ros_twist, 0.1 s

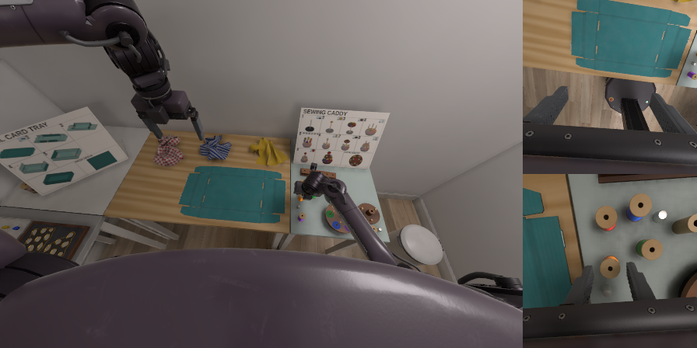R 486 -179 70, 26 -3 -97, -10 -99 0, 44. L 462 250 463, 0 0 -100, 0 -100 0, 110. Base. Camera 124 4 822, 52 2 -85, 5 -100 0

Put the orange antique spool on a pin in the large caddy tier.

right_twist: {linear: {x: -0.006, y: 0.006, z: -0.039}, angular: {x: 0.00, y: 0.00, z: 0.00}}
right_gripper: {position: 0.044}
left_twist: {linear: {x: 0.000, y: 0.000, z: 0.000}, angular: {x: 0.00, y: 0.00, z: 0.00}}
left_gripper: {position: 0.110}
cmd_vel: {linear: {x: 0.000, y: 0.000}, angular: {z: 0.00}}
